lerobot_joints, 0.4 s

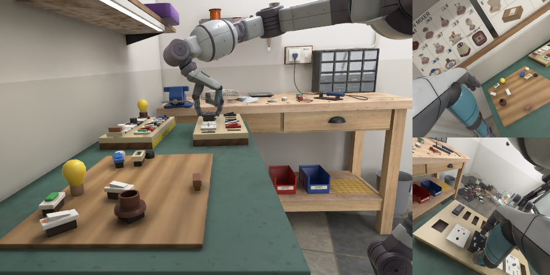R joints 113 49 -106 85 109 -106 -146, 659 -373 82, 3 -5 -100, -100 -4 -3, 30, tips 21 22 153, 22 91 155, 9 55 79. L joints 87 62 -28 123 70 -105 44, 610 330 412, 0 0 -100, -100 0 0, 119, tips 22 14 152, 30 -130 154, 6 -130 154. Torso joints 482. Base. Camera 585 748 261, 8 -97 -24, -100 -7 -4
{"right_j1.pos": 113.2, "right_j2.pos": 49.3, "right_j3.pos": -105.7, "right_j4.pos": 84.8, "right_j5.pos": 108.6, "right_j6.pos": -106.1, "right_j7.pos": -145.9, "right_grip.pos": 26, "right_thumb_x.pos": 21.5, "right_thumb_y.pos": 22.4, "right_thumb_z.pos": 153.1, "right_index_x.pos": 21.8, "right_index_y.pos": 91.0, "right_index_z.pos": 154.7, "right_middle_x.pos": 9.0, "right_middle_y.pos": 55.4, "right_middle_z.pos": 78.8, "left_j1.pos": 86.8, "left_j2.pos": 61.7, "left_j3.pos": -27.9, "left_j4.pos": 123.2, "left_j5.pos": 70.0, "left_j6.pos": -105.0, "left_j7.pos": 43.9, "left_grip.pos": 100, "left_thumb_x.pos": 21.5, "left_thumb_y.pos": 13.7, "left_thumb_z.pos": 151.9, "left_index_x.pos": 29.9, "left_index_y.pos": -129.6, "left_index_z.pos": 153.6, "left_middle_x.pos": 5.8, "left_middle_y.pos": -130.1, "left_middle_z.pos": 154.5, "t1.pos": 481.8, "forward.pos": 0.0, "left.pos": 0.0, "turn_left.pos": 0.0}

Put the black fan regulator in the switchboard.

{"right_j1.pos": 113.0, "right_j2.pos": 49.4, "right_j3.pos": -106.0, "right_j4.pos": 86.6, "right_j5.pos": 106.5, "right_j6.pos": -104.8, "right_j7.pos": -143.7, "right_grip.pos": 13, "right_thumb_x.pos": 22.5, "right_thumb_y.pos": 40.0, "right_thumb_z.pos": 150.1, "right_index_x.pos": 24.0, "right_index_y.pos": 73.3, "right_index_z.pos": 151.2, "right_middle_x.pos": 9.0, "right_middle_y.pos": 54.7, "right_middle_z.pos": 79.3, "left_j1.pos": 86.8, "left_j2.pos": 61.7, "left_j3.pos": -27.9, "left_j4.pos": 123.2, "left_j5.pos": 70.0, "left_j6.pos": -105.0, "left_j7.pos": 43.9, "left_grip.pos": 100, "left_thumb_x.pos": 21.5, "left_thumb_y.pos": 13.7, "left_thumb_z.pos": 151.9, "left_index_x.pos": 29.9, "left_index_y.pos": -129.6, "left_index_z.pos": 153.6, "left_middle_x.pos": 5.8, "left_middle_y.pos": -130.1, "left_middle_z.pos": 154.5, "t1.pos": 481.8, "forward.pos": 0.0, "left.pos": 0.0, "turn_left.pos": 0.0}
